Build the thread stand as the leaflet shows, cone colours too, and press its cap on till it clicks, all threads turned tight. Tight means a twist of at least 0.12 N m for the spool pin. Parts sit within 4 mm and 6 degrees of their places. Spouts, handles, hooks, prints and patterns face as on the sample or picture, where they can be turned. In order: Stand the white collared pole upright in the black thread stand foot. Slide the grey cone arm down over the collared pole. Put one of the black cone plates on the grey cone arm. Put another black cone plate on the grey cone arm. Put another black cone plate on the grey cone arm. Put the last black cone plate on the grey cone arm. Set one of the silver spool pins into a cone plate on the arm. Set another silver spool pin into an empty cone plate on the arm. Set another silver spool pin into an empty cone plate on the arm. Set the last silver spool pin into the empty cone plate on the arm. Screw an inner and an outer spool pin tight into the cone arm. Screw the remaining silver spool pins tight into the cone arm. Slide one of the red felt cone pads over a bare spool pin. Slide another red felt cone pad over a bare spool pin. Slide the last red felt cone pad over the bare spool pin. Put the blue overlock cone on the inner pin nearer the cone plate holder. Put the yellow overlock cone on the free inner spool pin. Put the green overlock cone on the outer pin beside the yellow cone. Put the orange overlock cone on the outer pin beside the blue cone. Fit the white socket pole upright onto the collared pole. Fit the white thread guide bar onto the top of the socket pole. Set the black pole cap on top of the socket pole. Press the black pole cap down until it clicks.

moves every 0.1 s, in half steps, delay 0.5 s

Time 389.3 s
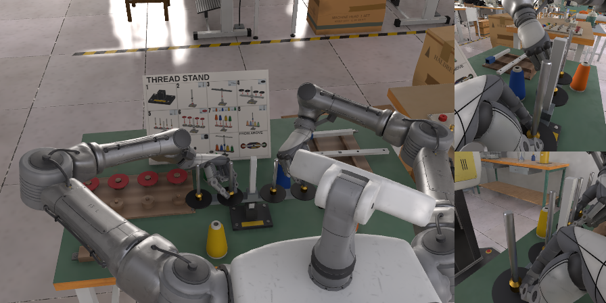C540 R549727489525585454411500454000t517542632i518556634m507547577r489543568e619677466 L498727479545579457430500428005t516465634i517436635m507452568r489453560e404659420

Rt503526488i505472487m501500496r500500497 L505498496500530500500t502468486
Rt502517493i504481493r500500497 L505496496500530500500t502468486
Rt501506498i501491497m500500497r500500497 Lt502468486
Rt500501499i501496499m500500497r500500497 L502498497500506500500t502468486
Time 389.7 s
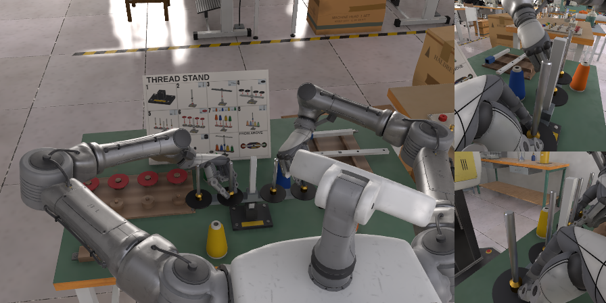C540 R549727489525585454411500454000t517543635i518558636m506547580r489544571e619677466 L498727479543579456429500430004t516464634i517436635m507452568r489453560e404661421

Rt500502499i500499500m500500497r500500497 Lt502468486
Rm500500499r500501499 Lt502468486
Rt501505498i501498499 Lt502468486
L501498494499506502500t502468486
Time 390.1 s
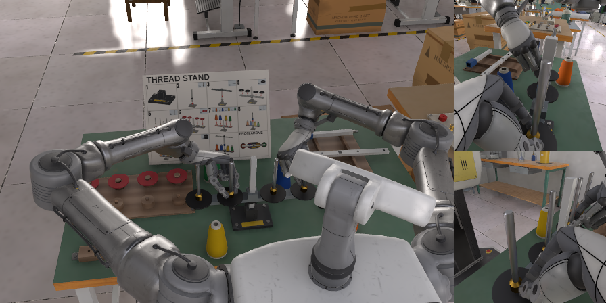C540 R549727489525585454411500454000t518545634i518555635m507547576r489544568e619677466 L498727479534579449416501445005t516465634i517436635m507452568r489453560e408665425

L504498493499518502500t502468486
L506498494499528502500t502468486
Rt501505499 L508498495500530500500t502468486e536516534
Ri500499500 L506498494500526500500t502468486e534510533
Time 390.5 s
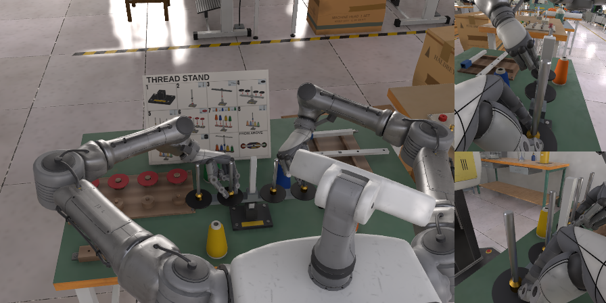C540 R549727489525585454411500454000t517542634i518555635m507547574r489544565e619677466 L498727479534579449416501446005t516465634i517436635m507452568r489453560e408666425

Rt501505499 Lt501472488i505527486
Rt501504499i500501500m500500501r500500501 L501498503500506500500t503474488i504521488
Rt501504498i501498499 Lt499507503i498489504m500500502r500501502
Rr500499500 Li499493504m500501512r500504511
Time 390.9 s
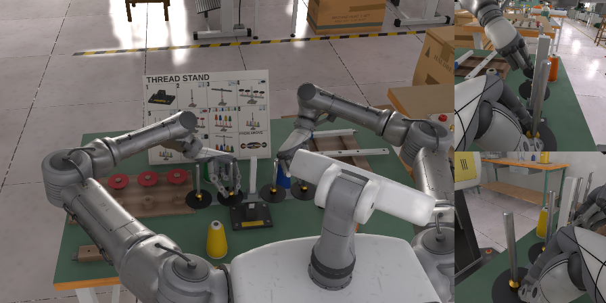C540 R549727489525585454411500454000t517541634i519553635m507547574r489545566e619677466 L498727478524579443408500460000t517462633i518440634m507452568r489453560e413668430

Rt501503499i500501500 Li499496503
Rt501505499i500501500 Lt500499500i500499500
Rm500500499r500501500 Lt502484495i502512495m500500501r500499500
Rt501504498i500502500r500501500 L502498497501498503500t502483495i502512495m500500498
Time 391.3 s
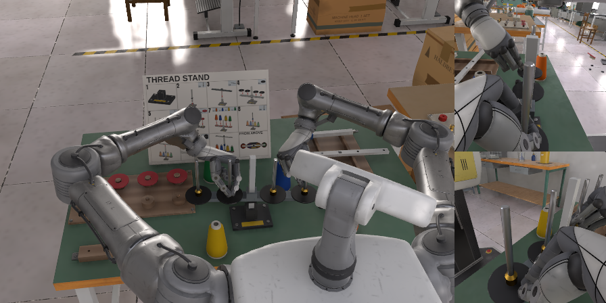C540 R549727489525585454411500454000t517542634i519554635m507547574r489545566e619677466 L498727478520579442406500467000t517457632i519446632m507452568r489453561e415668432

R501498498499498502500t500497499i499509501m500500502r500500502 L501498498501496503500t500495498i500502498m500500499r500500499
R501498498499496502500t498488500i498521503m500500505r500499504 L500498500499496502500t498509501i498488502m500500501r500500501
R501498498500500500500t498485500i498524502m500500506r500499505 L500498500500500500500t498514501i498484502r500501502
R501496498501504498500t498489500i498516499 L500496500501502498500t497514501i498484502
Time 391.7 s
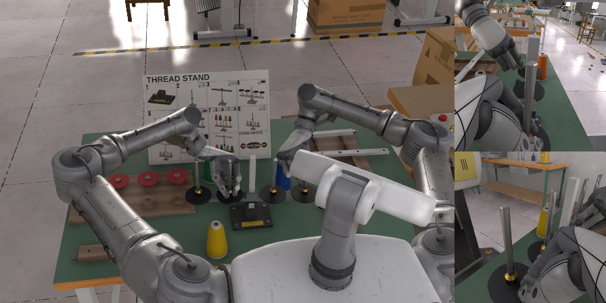C540 R549727489525585454411500454000t517541634i519553635m507547574r489544566e619677466 L498727478520579442406500467000t517460634i518442634m507453580r489457571e415668432

L501496498501502498500i499492501r500500501
R501494498t500499500 L501496498t500502500i500498500
Rt500501500i499500500 L501494498m499500501
R499496497
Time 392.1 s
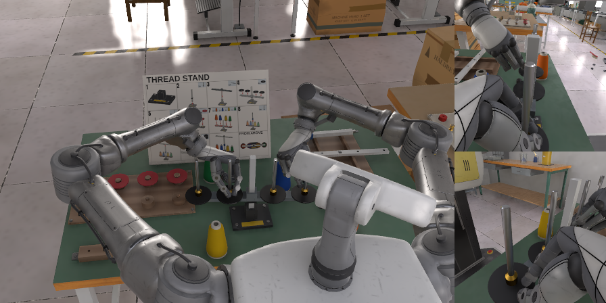C540 R549727489525585453412500453010t515531634i518569639m507547579r489544570e618678466 L498727478520579442406499466004t516464634i517435635m507453579r489456571e415668432

R499496497 L501494498
R503494492500502500500 L500496500500496500500
R506496475500510500500t500501501 L498496503500484500500
R506500464500516500500 L496498507500472500500
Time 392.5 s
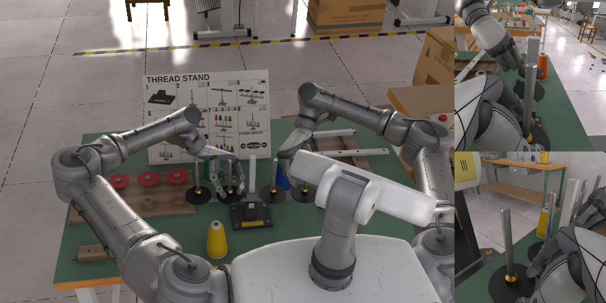C540 R549726489524585453411500454018t515527634i517575636m507547580r489543571e619677466 L498726478520579442406500466015t515471634i517428635m507453580r489457571e415668432

R506500464500516500500t500501500 L496498507500466500500
R505500473500512500500 L493500507500466500500
R502500485 L496500507502472501500e484484483
R500498496499502502500 L497500505503482499500e492486490
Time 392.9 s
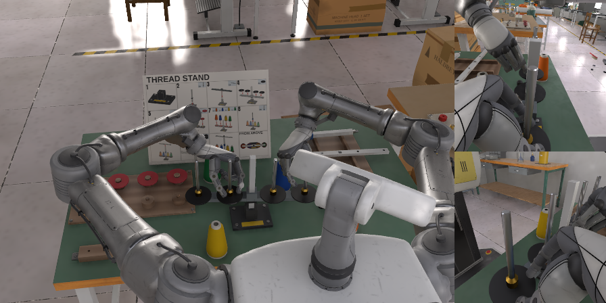C540 R549726487523585453410500457017t515528634i516575636m507547580r489543571e622677465 L498726479523579443408500462014t515471634i517428635m506453581r489457572e413667431

R501498498 L499500502501490498500
R501498498500502500500 L501498498500496500500
hold
hold
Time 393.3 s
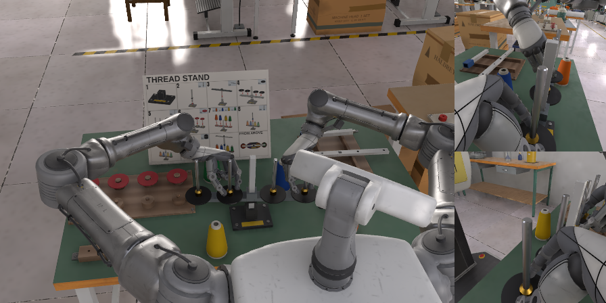C540 R550726481519585451407501464016t515529634i516575636m507547580r489543571e629677463 L498726481536579450419499441014t515471634i517428635m506453581r489457572e408664426

hold
R501504498500498500500i500499500 L499502497
R500508500t500503500i500495500 L499506497t501497500i500504500
R500506500500500500500 Lt501496500
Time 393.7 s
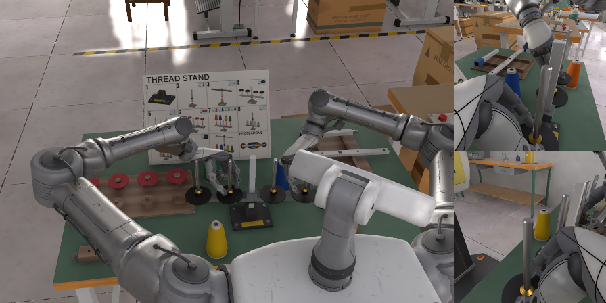C540 R549726481519585450406500465016t515529634i516575636m507547580r489543571e630677462 L498726482538579452422500438014t515471634i517428635m506453581r489457572e407663424

R501500498500502500500t500503501i500495500 L501500498500502500500i500504500
R502498497502504501500t500503500i500495500 Lt500502500i500505500
Rt501504500i501494500 L501498498500504500500
R501498498500504500500t500500499i501494500 Li500505500
Rt500499500i501493500 L501500498500502500500i500505500
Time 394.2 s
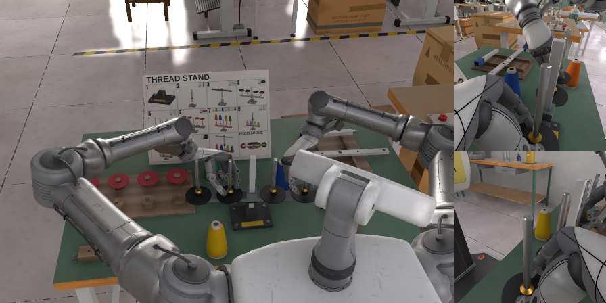C540 R549727481519585450406500465013t515530634i516572636m507547580r489543571e629678463 L497727482538579452422500438012t515469634i517430635m506453581r489457572e407663424

R501498498500502500500t501507499i501493498 L502500497500504500500t500499500i500502499
R501498498500502500500t504521494i503481492m500500497r500500498 Lt501490498i502509496m500500498r500500499
R501500498500504500500t507533487i506471485r500500497 L501498498500504500500t502479494i504520492m500500496r500500497
R501498498500504500500t507536484i506467482m500500496r500500497 Lt503468488i506530485
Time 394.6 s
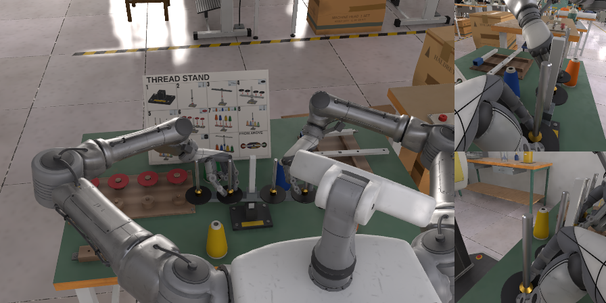C540 R550727481518585451406500466008t515532635i517566636m507547580r489543571e630678462 L497727482537579451420500439010t515470634i517435636m506453581r489457572e408664425

R501498498500504500500t504536485i507467483m500500497r500500497 L501498498500502500500t503468487i505531484m500500497r500500497
Rt504535485m500500497r500500497 L501496498500502500500t503467487i505531484m500500497r500500497
R499498497502504501500t504534485m500500497r500500497 L501496498500504500500t502474491i504525489m500500497r500500497
Rt504535485m500500497r500500497e500496500 L501498498500504500500t501483495i502517493m500500497r500500497
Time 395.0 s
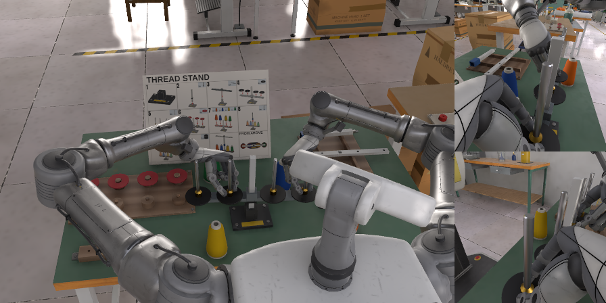C540 R550727481517585450405500469005t516533634i517562636m507547579r489544570e631678462 L498727482536579450419500441007t515469634i518438635m506452580r489456571e408665426

R499498497500504500500t504535485m500500497r500501497 Lt501486496i502514495m500500497r500499497
Rt504535485m500500497r500501497 Lt501485496m500500497r500499497
R501498498t504535485m500500497 Lt501485496m500500497r500499497
Rt504535485m500500497r500501498 Lt501485496m500500497r500499497
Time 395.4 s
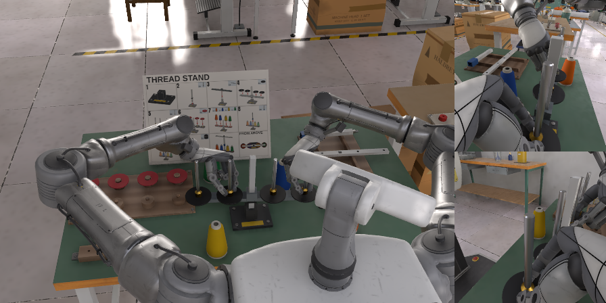C540 R550727481516585449404500471004t516534634i517562636m507547575r489544566e632678461 L497727482535579449418500443006t516467634i518439635m506452575r489456567e409665426

Rt504535485m500501497 Lt501485496m500500497
Rt504535485r500501499 Lt501485496m500499497r500499499
Rt504535485r500501499 L500498496t501485495r500499499
Rt504535485 Lt502485495
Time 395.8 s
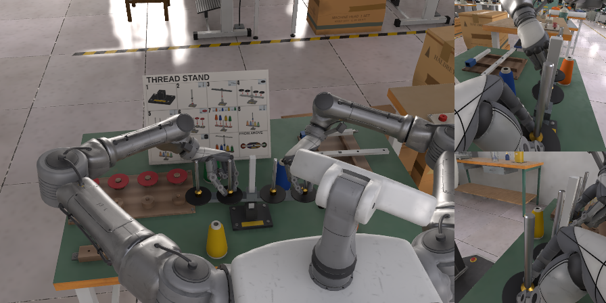C540 R550727481515585449404500473004t516534634i517562636m507548571r489545562e632677461 L498727482534579449417500444007t516468634i518438635m506452572r489455563e409665427

Rt504535485 L499498497t501485495
Rt504535485 Lt501485496
Rt504535485 Lt501485496
Rt504535485 Lt501485496
R499498497500506500500t504535485 L502498497502508501500t501485496
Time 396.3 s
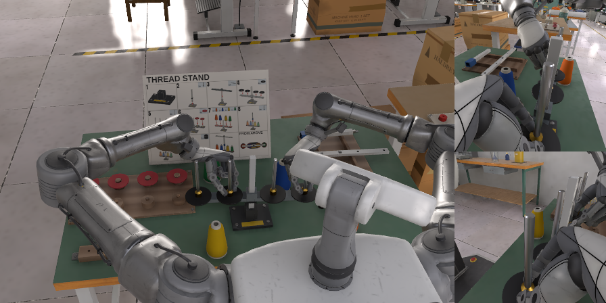C540 R550727481515585449404500473005t516534634i517562636m507549568r489546560e632677461 L497727482534579449417500444007t516468634i518438635m507451567r489454560e409665427

R501498498500518500500t504535485 L502498497502520501500
R503498499499528502500t504535485 L504498498500528500500
R504498498501532503500t504535485 L506498499500530500500t501486496i502515494
R504498498502526501500t504532487i506470485 L504498498500526500500t501486496
Rt502524491i504478490m500500499r500501499 Lt502482494i503518493
Rt501511496i502490496 Lt502484495i503514494
R498498496t501514495i502487494 Lt500496499i501504499m500500501r500500501
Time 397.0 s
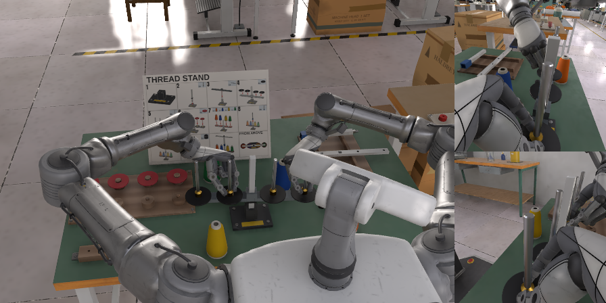C540 R550727481510585448402500481005t516534634i517562636m507549568r489546560e636677459 L497727482529579446412500452007t516467634i518438635m507451567r489454560e412667430

R500496496500500500500t501518493i501483492r500500501 Lt499502501i500499501m500501503r500500502
R500496496t502522491i503479489m500500501 Lt499503501i499498501m500501505r500501504
Rt503525488i503476486 Lt499499500i499501500m500501505r500502504
Rt503528487i504473485 L499498497t499497499i500503499m500501504r500501504
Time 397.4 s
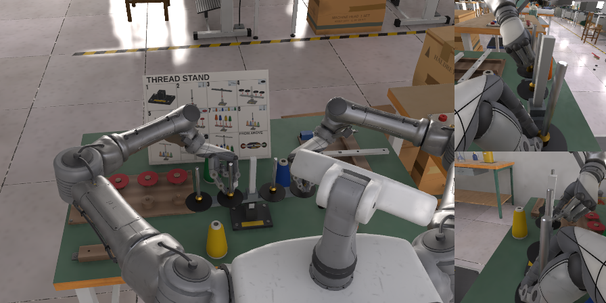C540 R550727482503585447400500495000t517543632i520553633m507549567r489547559e641677457 L498727482522579443406500465000t517459632i519446632m507451567r489454560e416669433

Rt506527487i506474485 Lt500496499i501504499
Rt506527486 Lt500495499i501506498r500500501
Lt500494499i501507498
Rt506526486i506476485 Lt500493498i501508497
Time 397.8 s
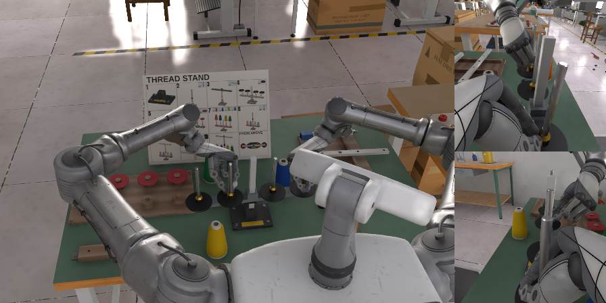C540 R550727482503585447400500495000t517543632i519552633m507549567r489547560e641676457 L497727482521579443406500465000t517461632i518445633m507452571r489454563e416669433

Rt505525486 Lt500491497i501509496
Rt504519489i505483489m500500502r500499501 Lt500490497i502511496m500500499r500500499
Rt501502497i501503499m500500504r500498505 Lt500493498i501507497
Rt497486501i498522503m500500507r500496508 Lt499499500i500502500
Rt497481502i498526504m500499507r500499507 Lt499503502i499494502m500500507r500501506
Rt497484503m500499506r500499506 Lt500500502
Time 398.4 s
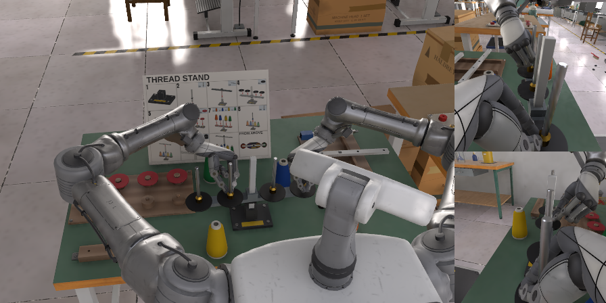C540 R550727482502585447400500495000t517542632i519552633m507549567r489547560e641676457 L497727482521579443406500465000t517459632i518446634m507453574r489455566e416669433

Rt499494501m499500505 Lt500498501
Rt500500501i499501501m499500506 Lt501496500
R501496498i499498500m500500506r500500501 L503500495i500502500
Rt500502501m500500506 Lt501491497i502509497m500500499r500500499
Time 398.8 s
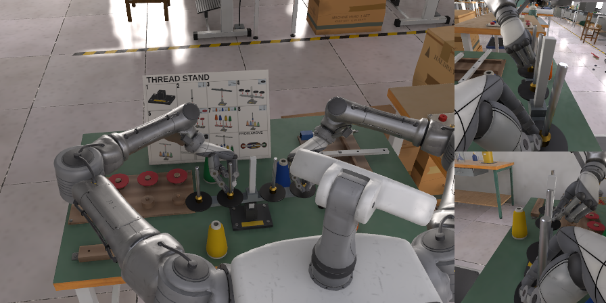C540 R550727482502585447400500495004t516536631i518564634m507548572r489544567e641676457 L497727482521579443406500465000t517459633i518446634m507453573r489455565e416669433

R502496497m500500505 Lt501489496i502511496m500500497r500500498
R500496496t500502500 Lt501492498i501507498r500500497
R500494496 Lt501493498m500500497
Rt500501500 Lt501493498
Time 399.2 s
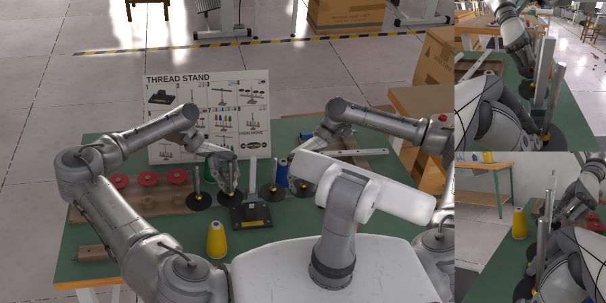C540 R549727482503585447400500495022t514525633i516578637m506547579r489543571e641676457 L497727482521579443406500465000t517460635i517441636m507453580r489456571e416669433

R502494497t500501500m500500499 Lt501493498
R501496503500490500500
R497496508502476501500m500500498 L503500492
R495498511503466499500m500499499 L504500490
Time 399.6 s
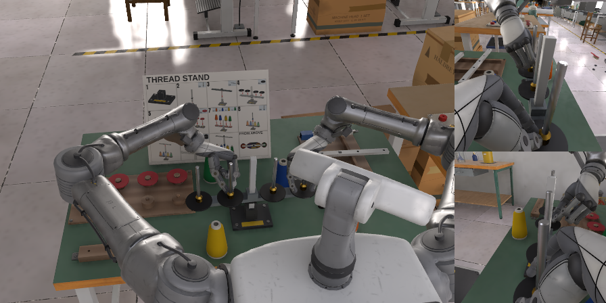C540 R549726482503585447400500495019t515527634i516576636m506547585r489544571e641676457 L497727482521579443406500465000t517458634i518445635m507453577r489456568e416669433

R494498513503462499500m500499498 Lt501491498i501506498
R494498513503462499500m500499498 L505500491t501490497i501507497
R494498513503464499500m500500498 L506500490t501489497i501509497m500500499r500499499
R495498511503466499500m500500498 Lt501487496i502510496
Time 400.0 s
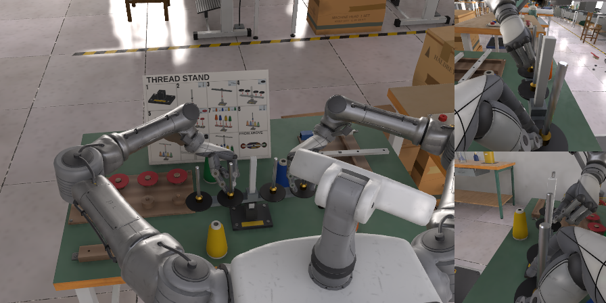C540 R550726482505585447401500489018t515528634i516576636m506548584r489544571e637677459 L497727482521579443406500465000t517458634i518445635m507453576r489456568e416669433

R496498510503470499500e442494518 L506500487t501486495i502511496m500500499r500500499
R500498504501480498500 Lt501485495i502512495m500500499r500500499
R500496500501490498500 L506500487t502484494i503513494
L508498486t502483494i503514494m500500499r500500499
